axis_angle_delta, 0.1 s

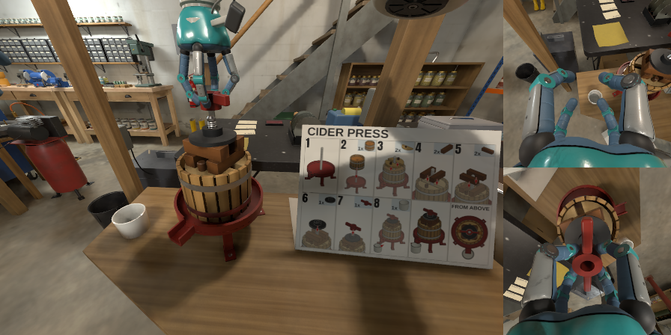R 516 -52 1050, 1 1 -100, 36 93 1, 32, tips 0 -23 123, 23 0 123, 0 22 122, -22 0 122. L 522 249 1095, 70 -39 -60, 2 -83 56, 49, tips 0 31 123, 32 0 123, 0 -31 123, -32 0 123. Base. Head -17 30. Camera 165 -27 1098, 83 -25 -50, -29 -96 0

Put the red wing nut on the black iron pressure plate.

right position: -0.1 0.1 0.2; rotation: 0.32 -0.95 -0.05 0.1; gripper: 1.7; thumb: 0.0 2.4 -1.4; index: -3.3 0.5 -2.1; middle: -0.1 -3.4 -2.2; ring: 3.2 0.5 -2.0
left position: -0.2 0.2 0.1; rotation: 0.16 -0.99 0.04 0.1; gripper: 4.8; index: 0.0 0.0 0.0; middle: 0.0 -0.1 0.0; ring: 0.0 0.0 0.0
base: 0.1 0.0 0.0
head: 0.1 0.0
